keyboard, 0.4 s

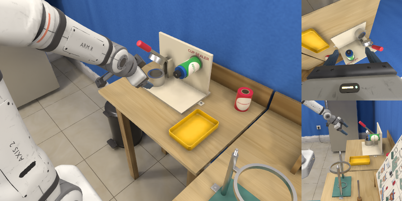R -60 462 646, 26 73 63, -56 -42 71, 85. Base. Camera 697, -4 67 74, 100 6 0

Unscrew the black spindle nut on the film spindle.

> d26 f38 w25 i11 e6 l13
